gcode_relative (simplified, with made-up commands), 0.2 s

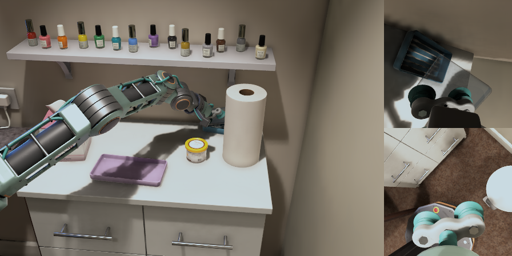R 480 -2 124, 4 47 -88, 83 -51 -23, 40. L 633 792 67, 63 45 -63, 74 -11 66, 0. Camera 557 -313 701, 0 85 -52, 100 1 1

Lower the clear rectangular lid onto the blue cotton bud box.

T2 G91 G1 X-0.3 Y0.5 Z0.6
